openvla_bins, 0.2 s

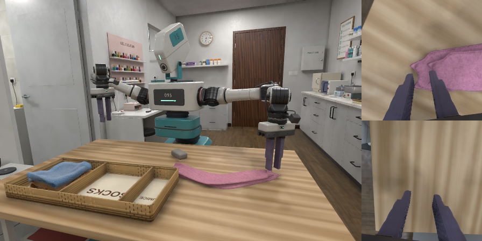R -405 -8 1132, 3 98 19, -39 19 -90, 39. L 344 169 783, -1 98 18, -94 5 -34, 28. Base. Camera 1137, -3 -98 -19

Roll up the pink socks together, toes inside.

128 128 128 128 128 128 79 128 139 130 129 128 127 56 128 128 128
